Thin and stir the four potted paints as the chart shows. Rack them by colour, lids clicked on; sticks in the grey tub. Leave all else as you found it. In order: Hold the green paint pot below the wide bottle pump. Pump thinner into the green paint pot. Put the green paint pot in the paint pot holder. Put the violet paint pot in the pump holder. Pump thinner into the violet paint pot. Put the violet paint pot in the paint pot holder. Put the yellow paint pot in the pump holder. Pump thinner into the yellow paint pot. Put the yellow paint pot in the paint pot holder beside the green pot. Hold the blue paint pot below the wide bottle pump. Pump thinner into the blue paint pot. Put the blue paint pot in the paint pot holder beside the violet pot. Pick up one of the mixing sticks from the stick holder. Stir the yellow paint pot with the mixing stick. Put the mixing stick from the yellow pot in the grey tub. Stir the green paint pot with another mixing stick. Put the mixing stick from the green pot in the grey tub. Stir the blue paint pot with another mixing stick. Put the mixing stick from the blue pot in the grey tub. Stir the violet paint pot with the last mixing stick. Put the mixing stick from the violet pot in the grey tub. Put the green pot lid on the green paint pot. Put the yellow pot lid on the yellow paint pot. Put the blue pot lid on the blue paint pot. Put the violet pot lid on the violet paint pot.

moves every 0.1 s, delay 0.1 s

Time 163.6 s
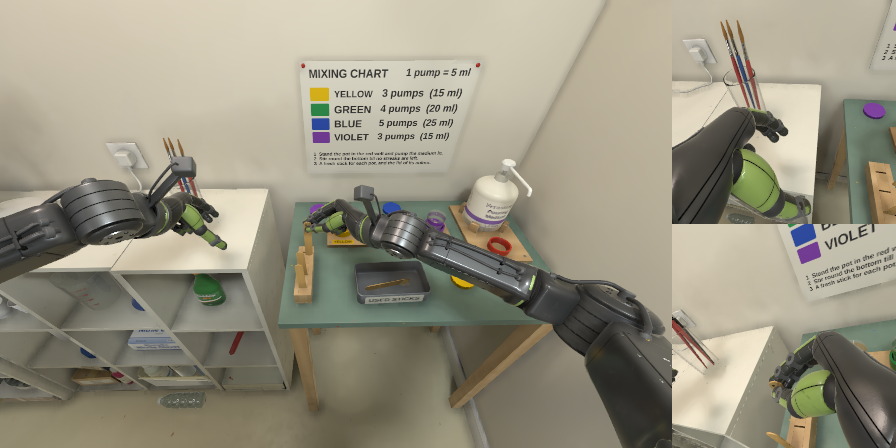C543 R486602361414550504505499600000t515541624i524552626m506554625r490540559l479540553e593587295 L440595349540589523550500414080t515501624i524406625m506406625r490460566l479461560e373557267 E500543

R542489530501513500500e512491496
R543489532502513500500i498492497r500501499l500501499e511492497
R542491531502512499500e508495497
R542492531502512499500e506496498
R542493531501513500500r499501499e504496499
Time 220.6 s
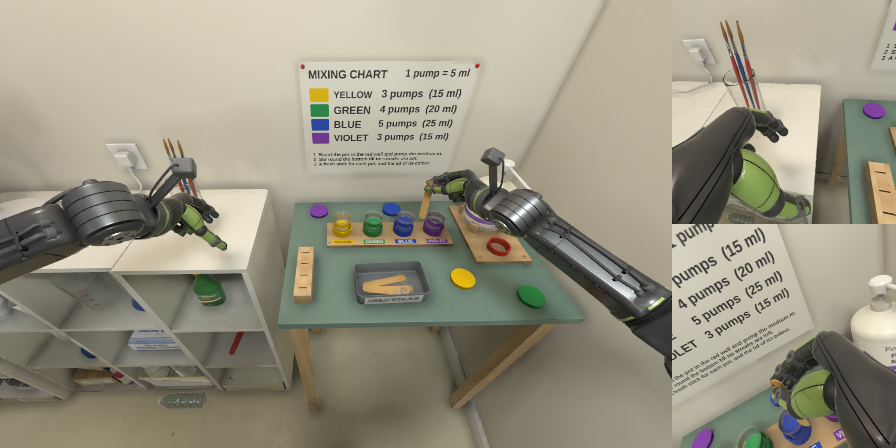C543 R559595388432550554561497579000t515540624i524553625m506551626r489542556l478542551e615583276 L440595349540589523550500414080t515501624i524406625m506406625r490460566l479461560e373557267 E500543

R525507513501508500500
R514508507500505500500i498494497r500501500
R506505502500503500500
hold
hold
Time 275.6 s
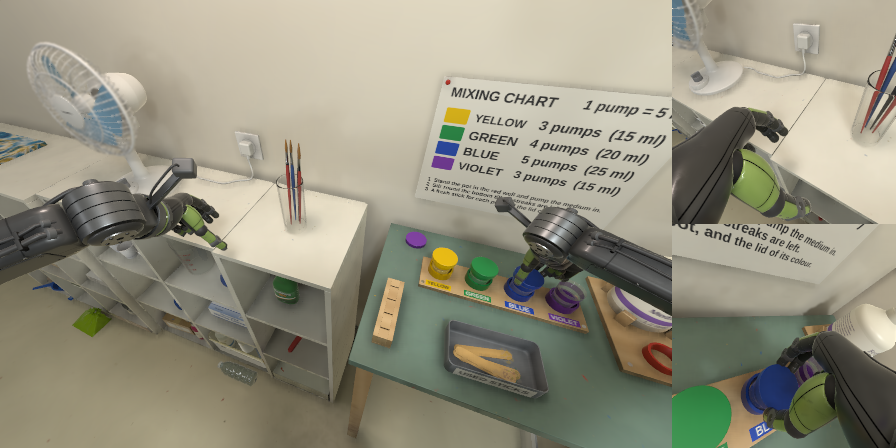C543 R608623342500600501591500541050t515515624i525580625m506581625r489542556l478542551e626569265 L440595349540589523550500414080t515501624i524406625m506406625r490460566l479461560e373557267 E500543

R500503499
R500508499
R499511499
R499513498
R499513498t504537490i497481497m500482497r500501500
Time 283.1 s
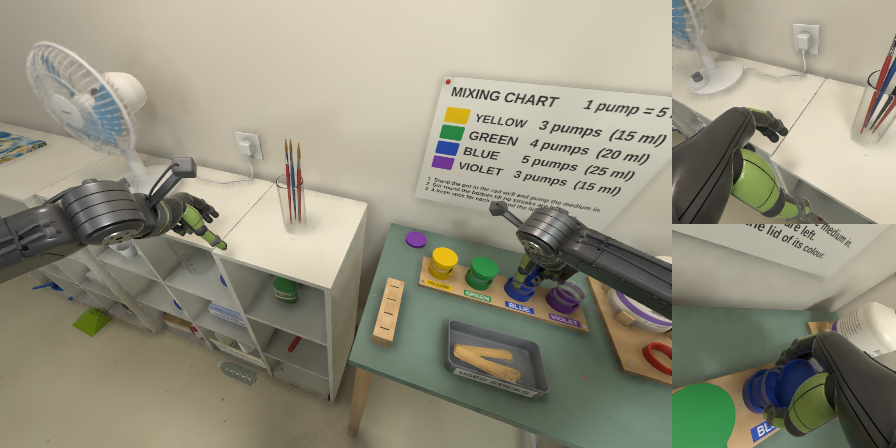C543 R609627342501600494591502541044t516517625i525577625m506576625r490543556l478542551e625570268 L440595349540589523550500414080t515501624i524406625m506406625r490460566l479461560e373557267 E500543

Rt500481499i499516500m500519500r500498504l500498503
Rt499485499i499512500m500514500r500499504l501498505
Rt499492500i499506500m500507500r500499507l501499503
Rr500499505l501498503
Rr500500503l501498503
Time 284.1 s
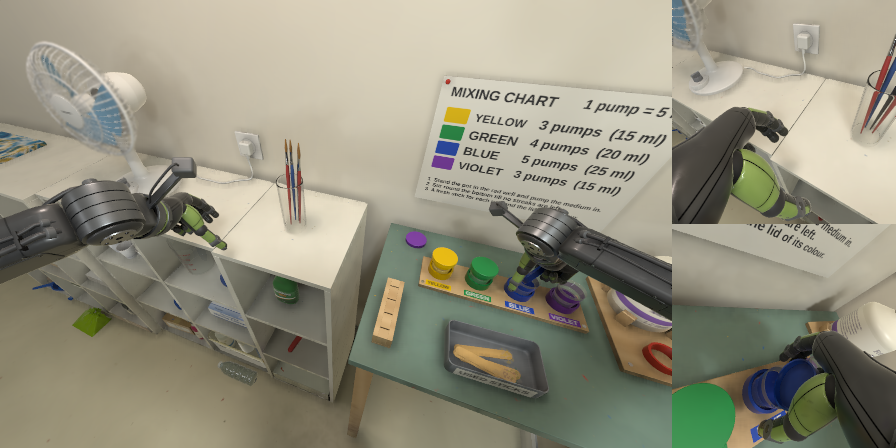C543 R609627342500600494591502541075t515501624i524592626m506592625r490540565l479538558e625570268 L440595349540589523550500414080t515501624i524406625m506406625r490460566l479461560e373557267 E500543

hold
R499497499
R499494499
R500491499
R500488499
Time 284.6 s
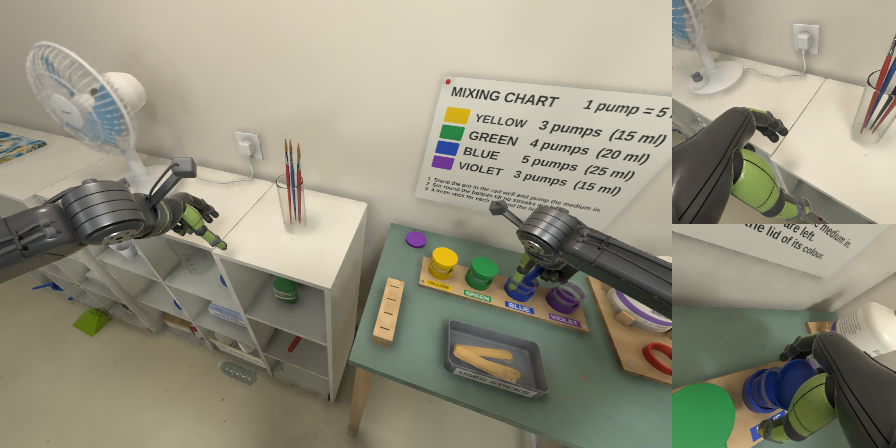C543 R608626342501600494591502541075t515501624i524592626m506592625r490540566l478539559e625570268 L439595349540589523550500414080t515501624i524406625m506406625r490460566l479461560e373557267 E500543

R500486499
R500487499
R500491499
R500495499
hold
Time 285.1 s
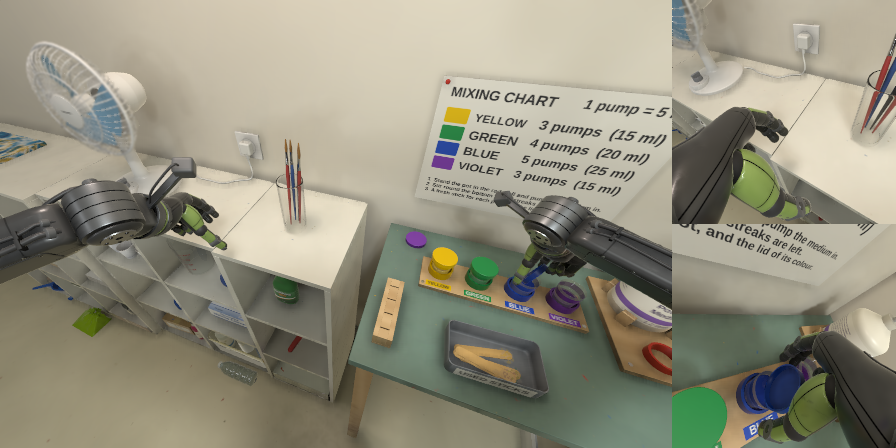C543 R609621342501600494591502541075t515501624i524592626m506592625r490540566l478539559e625568268 L440595349540589523550500414080t515501624i524406625m506406625r490460566l479461560e373557267 E500543

hold
R500499499502499501500
R500499498504499502500
R501498497508499504500
R501498497511498505500
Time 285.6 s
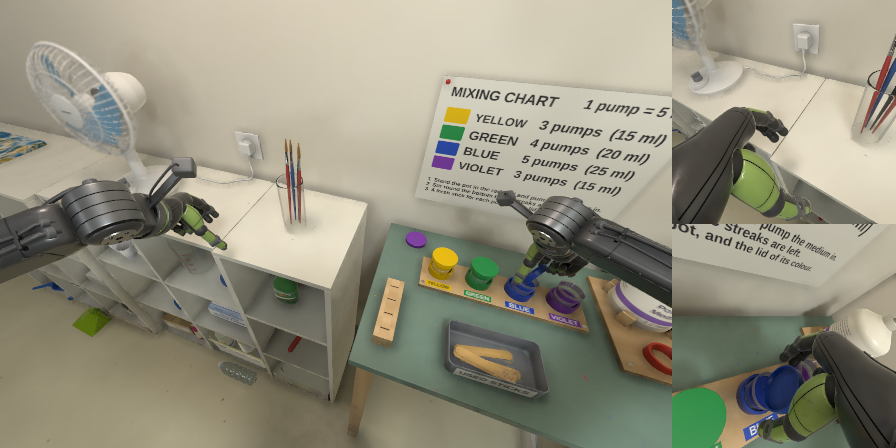C543 R609620342499600497591502542075t515501624i524592626m506592625r490540566l478539559e626568266 L440595349540589523550500414080t515501624i524406625m506406625r490460566l479461560e373557267 E500543

R502498496513497506500
R502499496513497507500
R502499497513497507500
R501499497514497507500
R501498497514497507500
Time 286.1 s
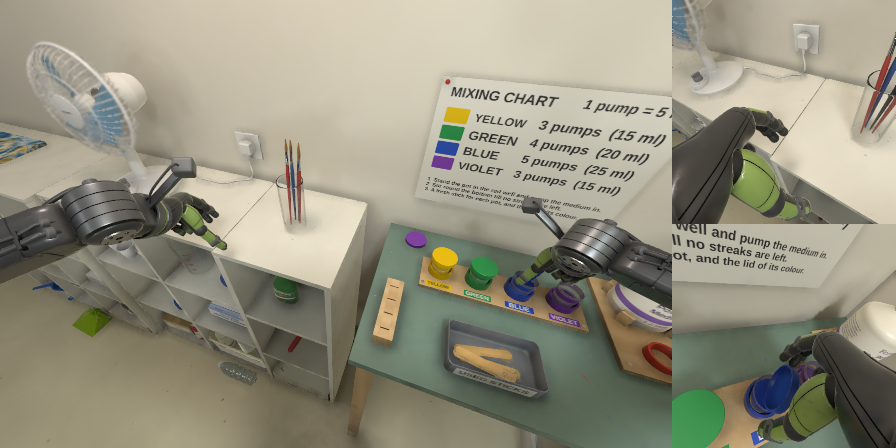C543 R609620342487597519588502547075t515501624i524592626m506592625r490540566l479539559e631564254 L439595349540589523550500414080t515501624i524406625m506406625r490460566l479461560e373557267 E500543

R502498496513497506500
R502499496513497506500
R501500497513497507500
R501500497513497507500
R501499497512497506500
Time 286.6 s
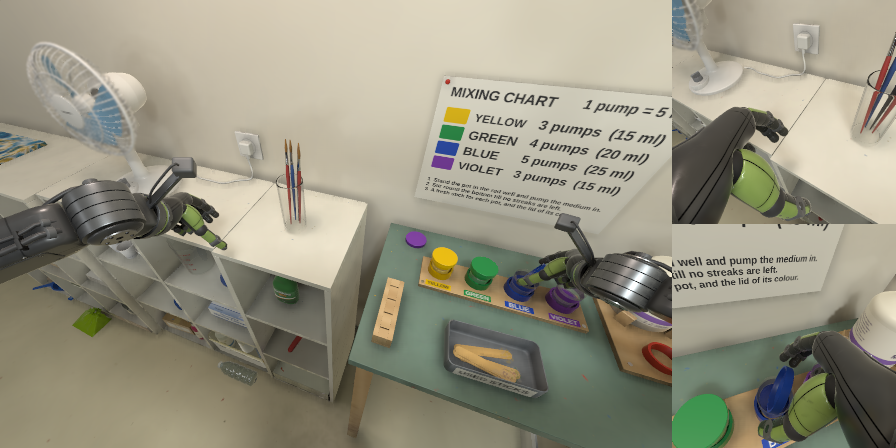C543 R610620342474588541585501552075t515501624i524592626m506592625r490540566l479539559e634557242 L439595350540589523550500414080t515501624i524406625m506406625r490460566l479461560e373557267 E500543

R501499497509498505500
R500499497506498503500
R500499498
R500499499
hold
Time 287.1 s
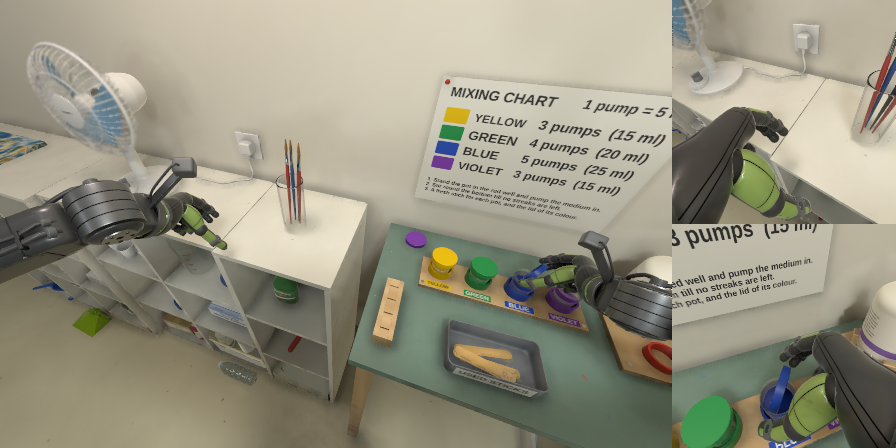C543 R610620341466579551583500556075t515501624i524592626m506592625r490540566l479539559e634553238 L439595350540589523550500414080t515501624i524406625m506406625r490460566l479461560e373557267 E500543

hold
R500500499t500505500i500497500m500495500
R500500498
R500500498t500505500i500497500m500495500
R500500498t500505500i500496500m500495500
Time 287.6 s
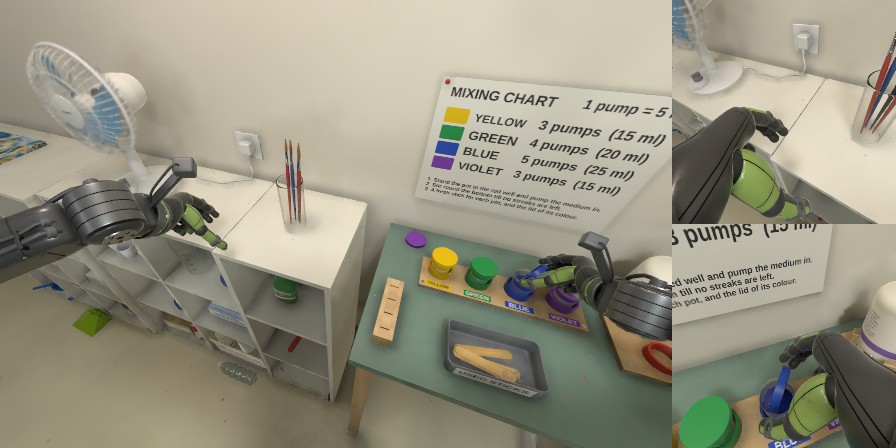C543 R610621341466579551583500556069t515505624i524589626m506589625r490540566l479539559e634553238 L439595350540589523550500414080t515501624i524406625m506406625r490460566l479461560e373557267 E500543

Rm500495500
Rt500504500i500496500m500495500
Rt500504500i500496500m500495500
Rt500504500i500496500m500495500
Rt500504500i500496500m500495500
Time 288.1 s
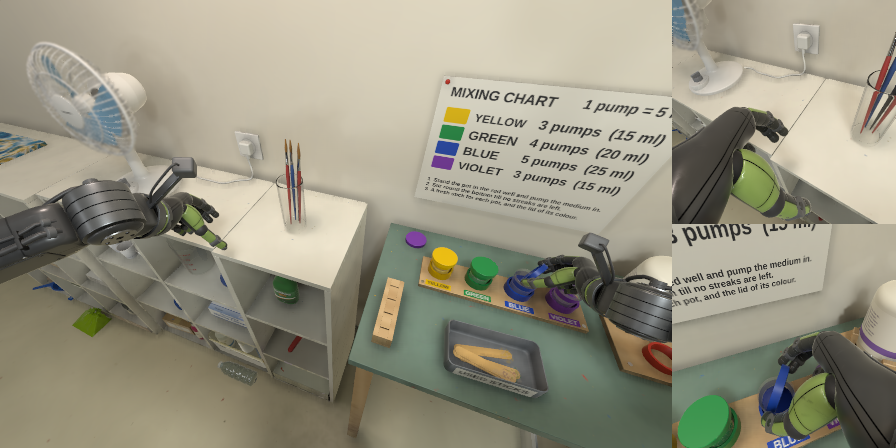C543 R610621341466579551583500556056t515511624i524584626m506581625r490540566l479539559e634553238 L439595350540589523550500414080t515501624i524406625m506406625r490460566l479461560e373557267 E500543

Rt500499500i500496500m500495500
Ri500501500m500495500
Rm500495500
Rt500501500i500500499m501500500
Rt500507499i500496499m500498499
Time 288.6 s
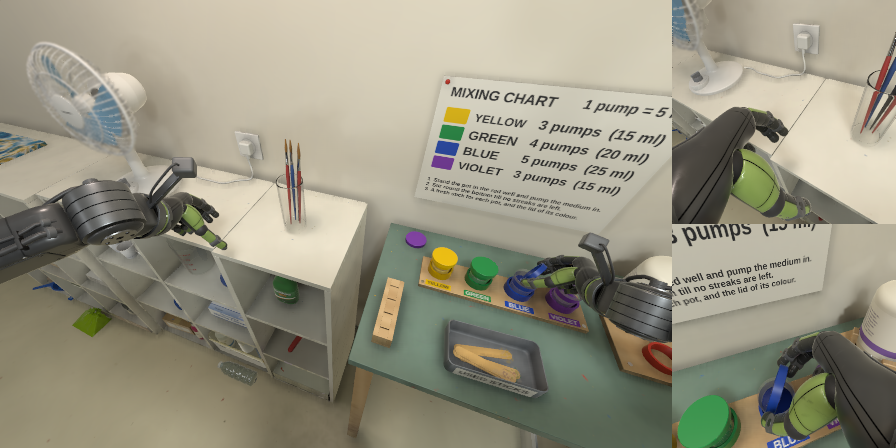C543 R610621341466579551583500556054t515510624i524583626m506575626r490540566l479539559e634553238 L439595350540589523550500414080t515501624i524406625m506406625r490460566l479461560e373557267 E500543

Rt501513499i499493499m500495498r500500497l500501498
R499496499t501515499i499493500m500492498l501500497
R499492499m500492498r500500497l501501497
R500485499t501515499i500492500m500490498r500500497l501501498
R500480499l500500498
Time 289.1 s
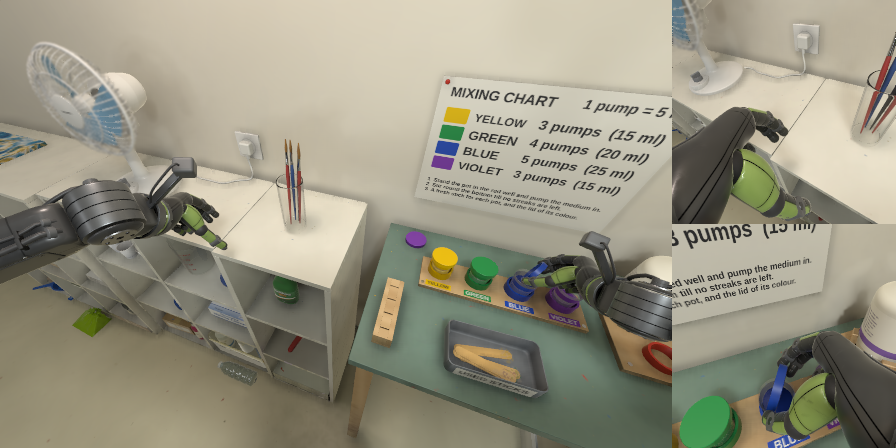C543 R610620341466579551583500556050t515512624i523580625m506576626r490540563l479540556e634553237 L439595350540589523550500414080t515501624i524406625m506406625r490460566l479461560e373557267 E500543

R499478499r500500497l500500498
R499479499t502514498i499487498l500500498
R499487499t502514498m500499500r500501497l500501498
R500495499
hold
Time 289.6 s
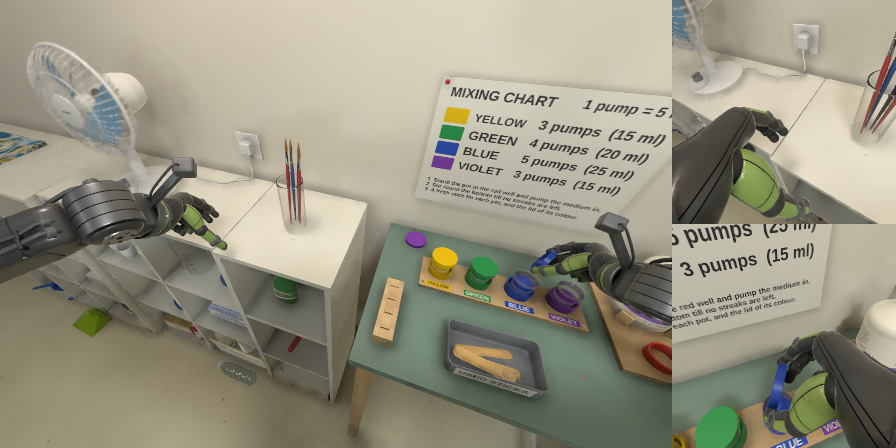C543 R610610341466579551583500555044t514515624i525582625m506566623r490541559l478540553e634550235 L439595350540589523550500414080t515501624i524406625m506406625r490460566l479461560e373557267 E500543

Rt503514498r500501498l500501498
R500498499
R500498497499500499500
R500498495497499497500
R501497492494497493500
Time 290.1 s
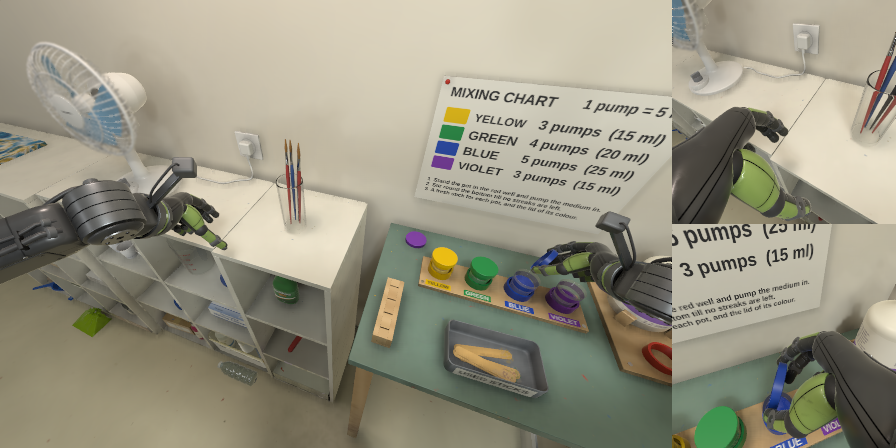C543 R610610340466579551583500556043t514515624i525582625m506565624r490542556l478542551e634549235 L440595350540589523550500414080t515501624i524406625m506406625r490460566l479461560e373557267 E500543

R501497488492496490500
R502497485489496489500
R502497484488496488500
R502497484488495487500
R502497484488495486500
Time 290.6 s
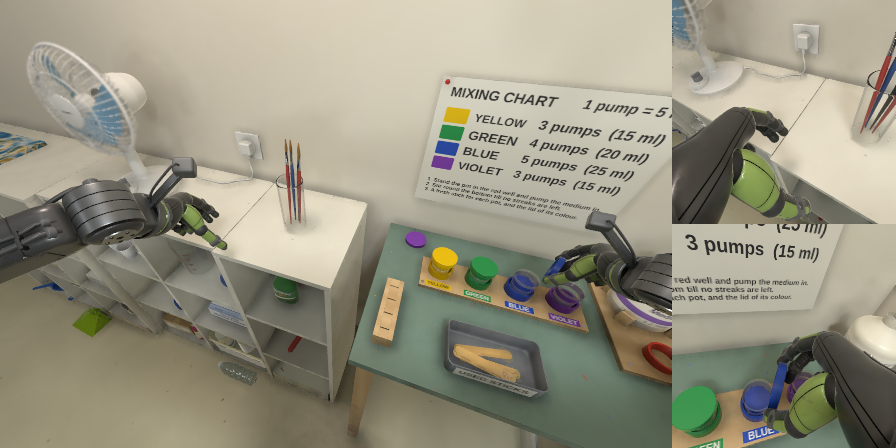C543 R612610334479591535579495561043t514515624i525582625m506565624r490542556l478542551e634548234 L439595350540589523550500414080t515501624i524406625m506406625r490460566l479461560e373557267 E500543

R502498483487495486500
R502498483488495487500t504514499i497486499r499501500
R502499483488495487500
R502500484488495487500
R502503484488495487500
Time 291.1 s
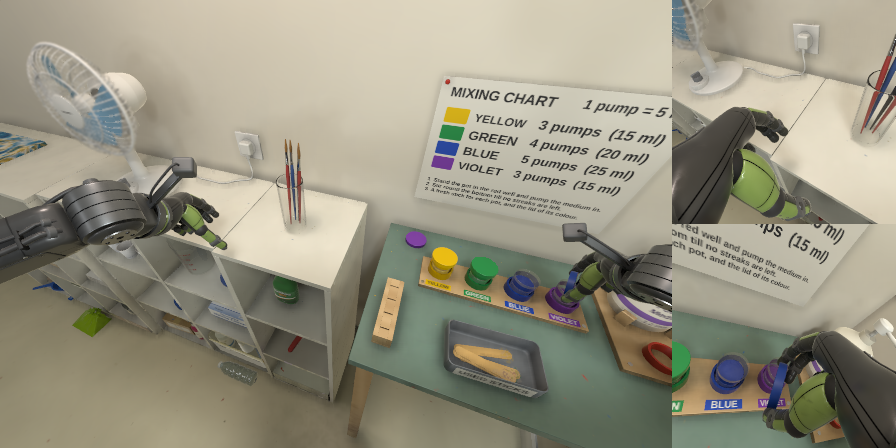C543 R614609324500599512571491570044t516515625i523582626m506565624r490543556l478542551e634549235 L439595350540589523550500414080t515501624i524406625m506406625r490460566l479461560e373557267 E500543

R502506483487495487500
R502509483487495487500t501514498
R503511484488495486500
R502513483488495486500
R502514483488495487500
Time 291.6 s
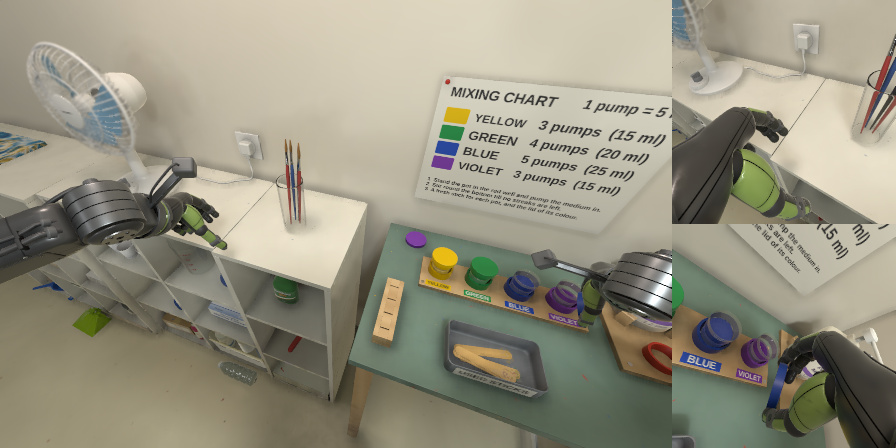C543 R617613315525596491561492578044t516515625i523582626m506565624r489543556l478542551e634553239 L439595350540589523550500414080t515501624i524406625m506406625r490460566l479461560e373557267 E500543

R502514483488495487500
R502514483488495487500
R502514483488495487500
R502515483488496487500
R502520485489496488500
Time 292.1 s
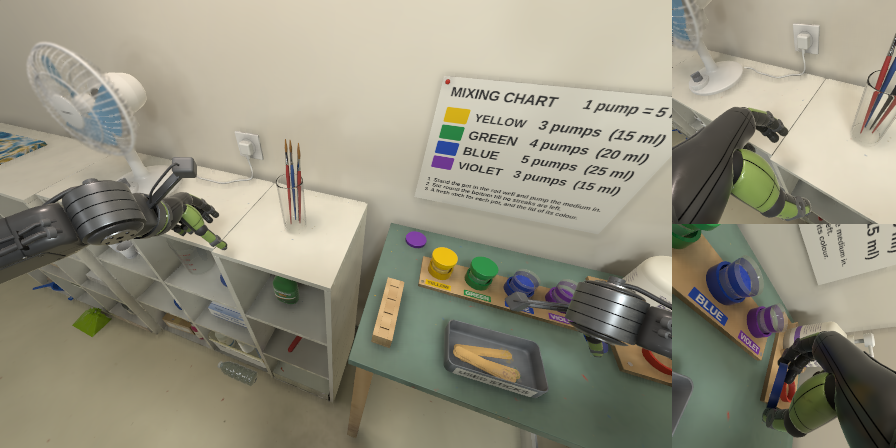C543 R619621306549584474552496585044t516515625i523582626m506565624r489543556l478542551e634559243 L440595350540589523550500414080t515501624i524406625m506406625r490460566l479461560e373557267 E500543

R502526488492497491500e495516512
R501527493495498495500t500514498i500486499
R501523497
R500519498
R499514499
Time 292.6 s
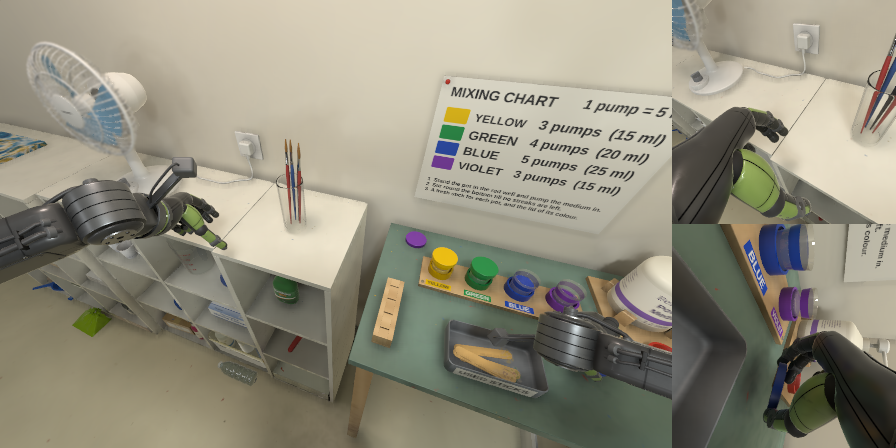C543 R620633301561572467548500588043t514515625i524582626m506565624r489543556l478542551e632567248 L439595350540589523550500414080t515501624i524406625m506406625r490460566l479461560e373557267 E500543

R499507499
Rt504514498i498486498
R500499499
hold
Rt502511499i499490499
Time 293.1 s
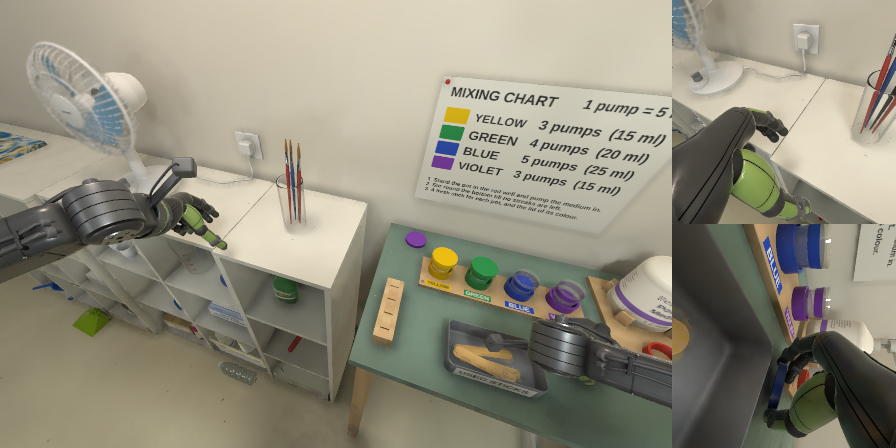C543 R620637301561572467547500588044t515515625i524582626m506565624r489543556l478542551e631569248 L440595350540589523550500414080t515501624i524406625m506406625r490460566l479461560e373557267 E500543

Rt500504500i500497500
R500499499500500499500t499499500i500501500m500501500
Rt499497500i500503500m500504500
Rt500495500i500505500m500506500
Rt501484499i500517499m500524501r500499502l500498504
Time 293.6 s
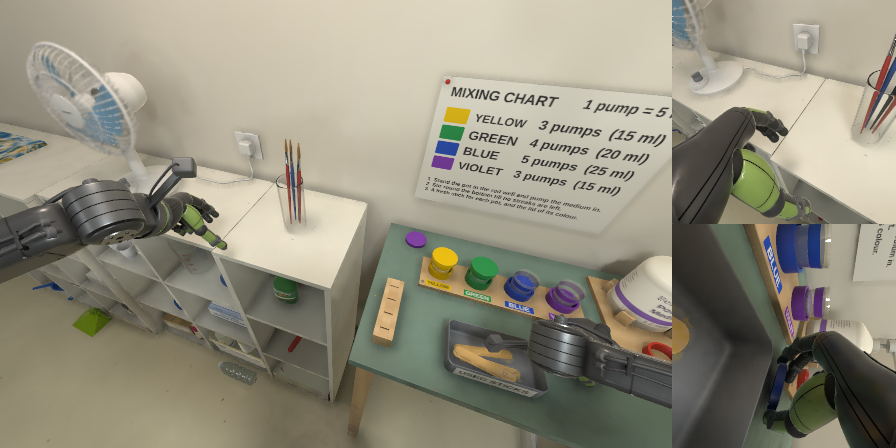C543 R620637301561572467547500588047t514513625i525584626m506567624r489543556l478542551e631569248 L439595350540589523550500414080t515501624i524406625m506406625r490460566l479461560e373557267 E500543

Rt501484500i499516500m500526502r500498506l500499503
Ri499507500m500521501r500499504l501498506
Rt500497500m500510500l501500503
Rr500500502l500500503
Rl500500502
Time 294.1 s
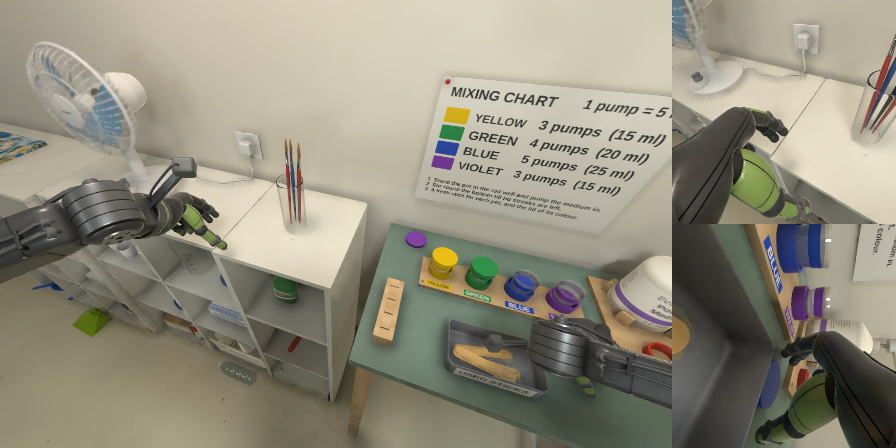C543 R620637301561572467547500588086t515496625i524598626m506596625r490541561l478540556e631569248 L439595350540589523550500414080t515501624i524406625m506406625r490460566l479461560e373557267 E500543

Rr500500502
Rr500500502l501500501
Rr500500502l501500501
hold
R500497499r500500502
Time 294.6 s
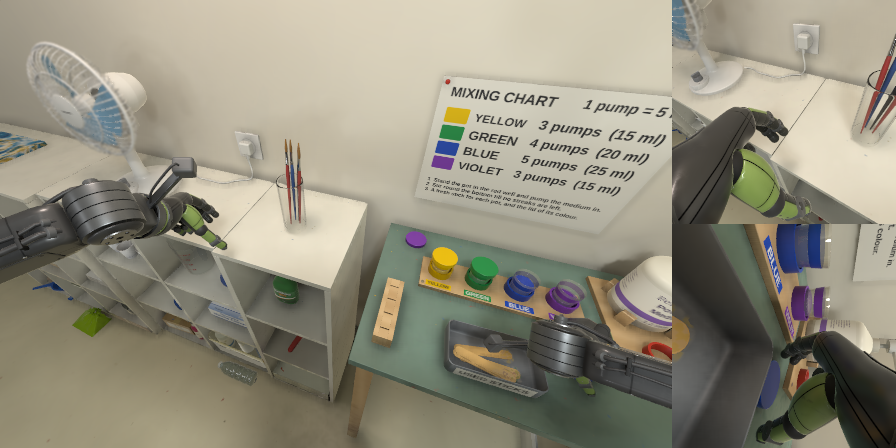C543 R620637301561572467547500588085t515497625i524598626m506597625r490541564l479540558e631569248 L440595350540589523550500414080t515501624i524406625m506406625r490460566l479461560e373557267 E500543

R500495499r500499501l500499501
R499491499
R499487499
R500490499502502501500
R501495500503504502500
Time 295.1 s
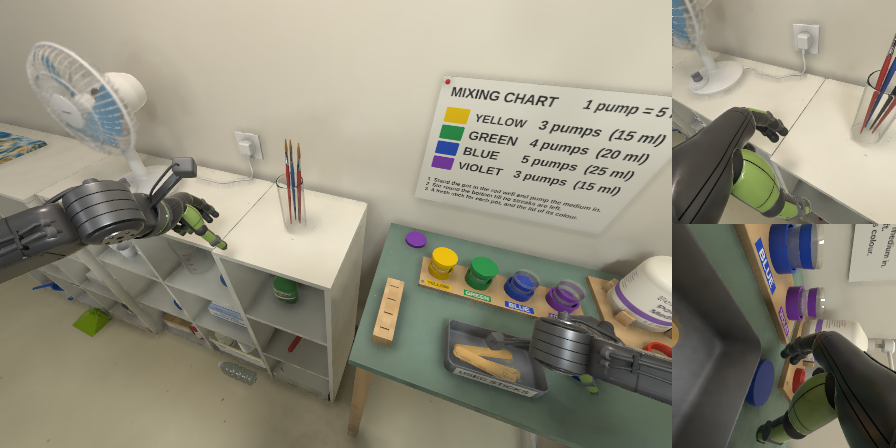C543 R620634301561572467547500588085t515497625i524598626m506597625r490540566l478539560e632568248 L440595350540589523550500414080t515501624i524406625m506406625r490460566l479461560e373557267 E500543

R501497500505507504500
R501496500508510506500
R501495499510512507500
R501495499510513507500
R501495498510514507500
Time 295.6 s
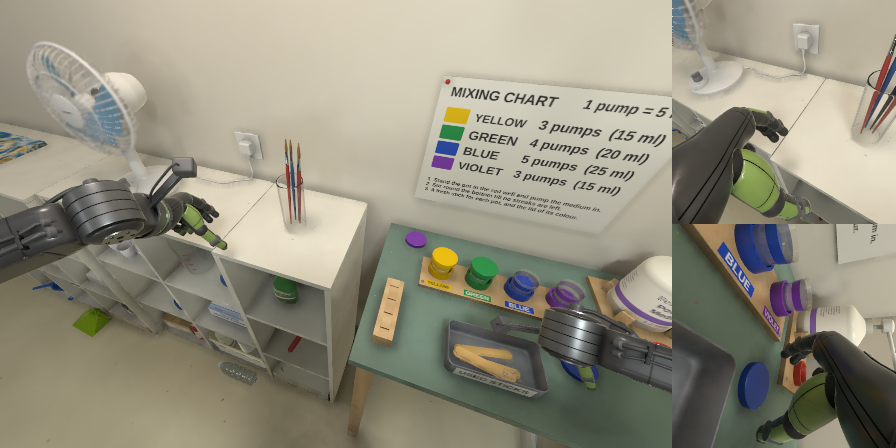C543 R620632301550580468560495580085t515497625i524598626m506597625r490540566l478539560e632565246 L440595350540589523550500414080t515501624i524406625m506406625r490460566l479461560e373557267 E500543

R502495499511514507500
R502495499511514507500
R501495499511514508500
R501495498510514508500
R502495498510514508500
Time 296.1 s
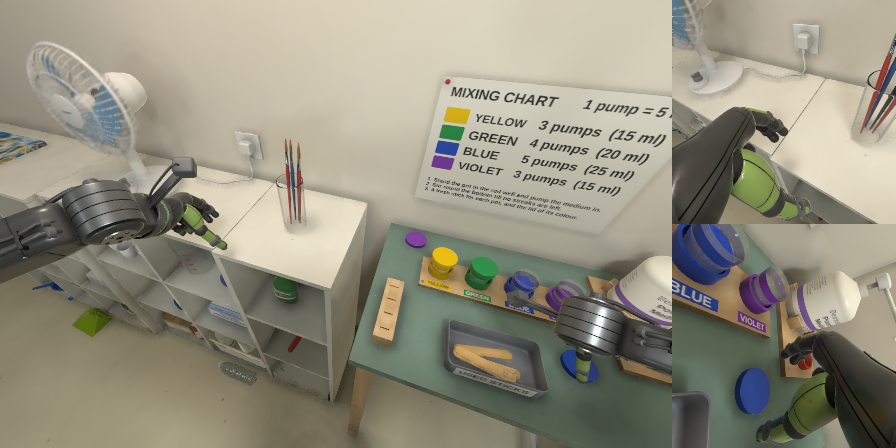C543 R620631301530592474580491560085t515497625i524598626m506597625r490540566l478539560e633561244 L439595350540589523550500414080t515501624i524406625m506406625r490460566l479461560e373557267 E500543

R501496499511514507500
R501496498511514507500
R501496498510514508500
R502495498510514508500
R501495498510513507500
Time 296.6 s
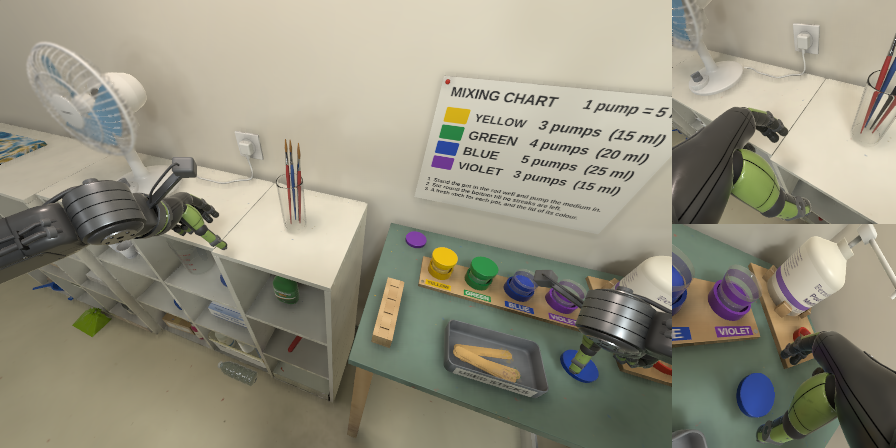C543 R620629301511599487593494535085t515497625i524598626m506597625r490540566l478539560e634556240 L439595350540589523550500414080t515501624i524406625m506406625r490460566l479461560e373557267 E500543

R500496498509511506500
R500497498506508504500
R500498498504505502500
hold
R500499499500501501500
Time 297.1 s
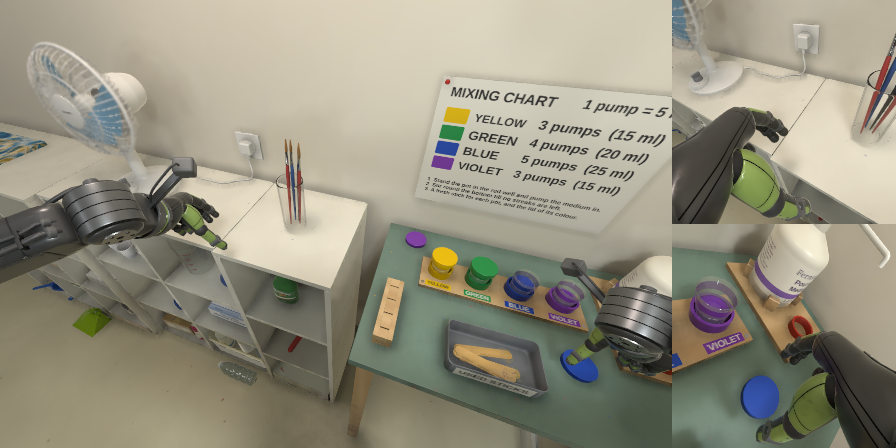C543 R620628301501600500599499517085t515497625i524598626m506597625r490540566l478539560e634551237 L439595350540589523550500414080t515501624i524406625m506406625r490460566l479461560e373557267 E500543

hold
R500499499500500500500
R500500499t500504500i500497500m500495500
R499506499
R497512499i500497500m500495500
